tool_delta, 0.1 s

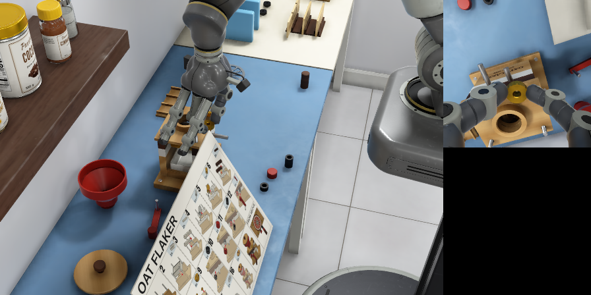R -34 897 1077, -1 100 -2, -61 -2 -79, 20, tips 0 -23 175, 30 126 155, 0 20 178, -30 121 160. Base. Camera 1098, 0 67 74, 100 1 0

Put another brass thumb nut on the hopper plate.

R484520502502499476485t500511497i500500500m500484494r500504496
